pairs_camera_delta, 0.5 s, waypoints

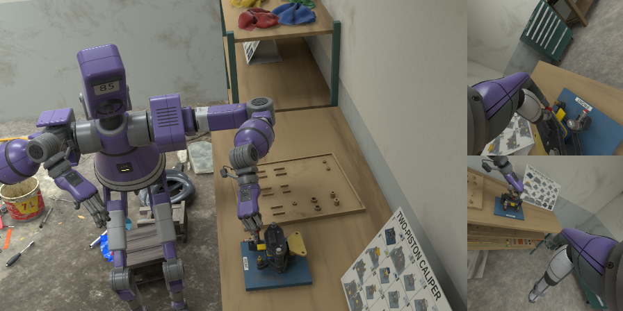R -399 160 1486, 8 83 55, 83 25 -50, 96, tips 15 -12 123, 21 106 124, 4 106 125, -13 107 122. L 67 222 1563, 39 83 40, 24 -51 83, 1, tips 14 -34 124, 17 -57 125, 6 -45 64, -10 -43 57. Base. Camera 2014, -7 -83 -55

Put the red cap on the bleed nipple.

R: position x=+0 y=+0 z=+0 rotation rx=+0.0 ry=+0.0 rz=-0.1 | L: position x=+6 y=+51 z=-23 rotation rx=-1.6 ry=-13.7 rz=-9.6 grip=-1 thumb thumb_x=+1 thumb_y=-9 thumb_z=-3 index index_x=+1 index_y=+8 index_z=-3 middle middle_x=+0 middle_y=+0 middle_z=+0 ring ring_x=+0 ring_y=+0 ring_z=+0 | base forward=+0 left=+0 turn_left=+0.0
